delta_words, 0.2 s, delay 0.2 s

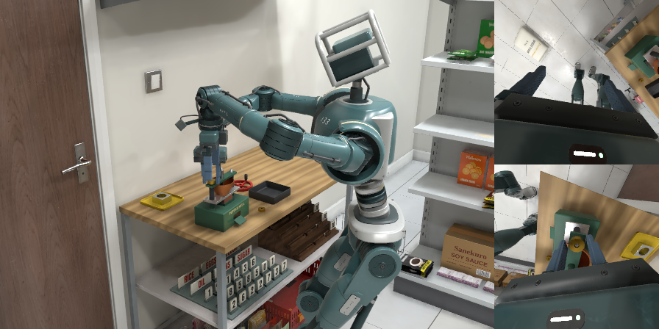R -128 719 1740, 0 100 0, -99 0 12, 37. L -101 550 1418, 0 100 0, 11 0 99, 110. Base. Camera 904, 0 35 93, 100 0 0

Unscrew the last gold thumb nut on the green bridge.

R right 0 cw 52 L right 0
